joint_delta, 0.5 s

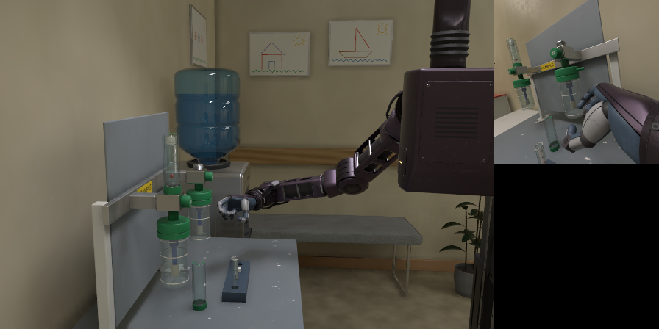R joints 31 39 -25 54 131 -66 -45, 536 -209 179, -7 88 -46, 89 26 37, 20, tips 14 16 91, 14 61 91, 5 37 62, -8 34 55, -18 33 50. Torso joints 742. Base. Camera 201 869 519, 26 -95 -16, -97 -26 0

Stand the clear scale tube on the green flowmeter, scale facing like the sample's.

R493519476596398479328492t500504499i500497499m500499500r500501500l500500501 B500500500
